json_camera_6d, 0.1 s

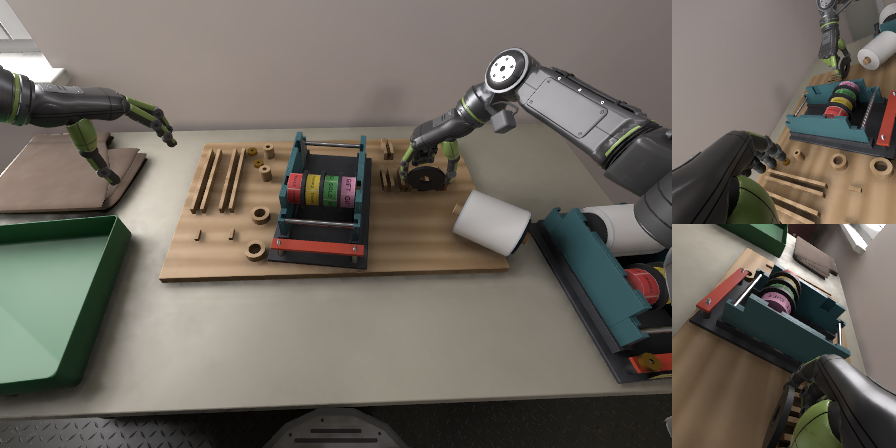R 182 -96 648, 5 70 71, -97 -12 19, 45, tips 15 6 124, 15 88 125, 6 44 63, -10 42 56, -22 41 51. L -303 -104 496, 19 56 81, -69 66 -30, 84, tips 15 3 124, 21 -96 125, 4 -97 125, -13 -96 121, -27 -95 107. Base. Head 0 52. Camera 545, 0 -62 -78
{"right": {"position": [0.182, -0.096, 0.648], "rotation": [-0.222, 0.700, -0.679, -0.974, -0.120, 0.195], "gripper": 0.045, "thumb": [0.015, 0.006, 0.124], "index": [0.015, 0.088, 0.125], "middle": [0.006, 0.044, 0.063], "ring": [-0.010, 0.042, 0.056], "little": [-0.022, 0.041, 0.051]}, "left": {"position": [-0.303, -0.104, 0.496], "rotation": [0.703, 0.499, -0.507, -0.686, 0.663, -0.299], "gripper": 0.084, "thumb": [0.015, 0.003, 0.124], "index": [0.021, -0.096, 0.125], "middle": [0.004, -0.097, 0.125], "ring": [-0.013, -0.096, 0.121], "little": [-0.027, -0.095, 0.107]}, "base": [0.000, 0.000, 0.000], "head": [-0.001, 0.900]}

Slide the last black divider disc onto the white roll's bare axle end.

{"right": {"position": [0.187, -0.086, 0.644], "rotation": [-0.076, 0.712, -0.698, -0.990, 0.028, 0.136], "gripper": 0.030, "thumb": [0.016, 0.019, 0.124], "index": [0.016, 0.073, 0.125], "middle": [0.006, 0.044, 0.063], "ring": [-0.010, 0.042, 0.056], "little": [-0.021, 0.041, 0.051]}, "left": {"position": [-0.303, -0.104, 0.496], "rotation": [0.703, 0.499, -0.507, -0.686, 0.663, -0.299], "gripper": 0.084, "thumb": [0.015, 0.004, 0.124], "index": [0.021, -0.096, 0.125], "middle": [0.004, -0.097, 0.126], "ring": [-0.013, -0.097, 0.121], "little": [-0.028, -0.098, 0.106]}, "base": [0.000, 0.000, 0.000], "head": [-0.001, 0.900]}
